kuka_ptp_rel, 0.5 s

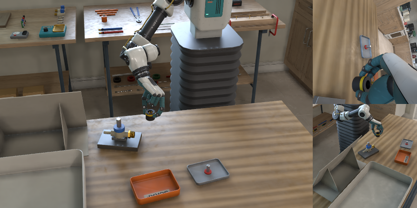R joints 17 39 107 52 -77 -50, 524 -374 137, 35 -27 -90, 59 81 -1, 27, tips 15 25 124, 24 67 125, 5 68 124, -10 43 56, -22 42 51. Torso joints 386. Base. Camera 1708 -553 945, -83 14 -54, 17 99 0

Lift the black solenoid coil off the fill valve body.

PTP_REL {A1 -3.79, A2 -7.92, A3 -9.41, A4 -4.34, A5 8.34, A6 -10.71}
GRIP(12.3)
